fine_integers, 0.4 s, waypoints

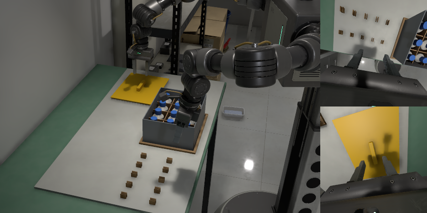R 633 -314 944, 0 0 -100, 94 -33 0, 50. L 502 303 1022, 20 -7 -98, -30 -95 0, 60. Base. Camera 620 1438 1824, -4 -85 -52, -100 3 2
63349,-31367,94394,-25620,-18181,-43,4967,50185,30285,102169,30539,-4635,3254,5968,0,0,0

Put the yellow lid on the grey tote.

63268,-31422,87824,-25618,-18181,-34,3767,50198,30252,102169,30548,-4640,3252,5968,3,0,3
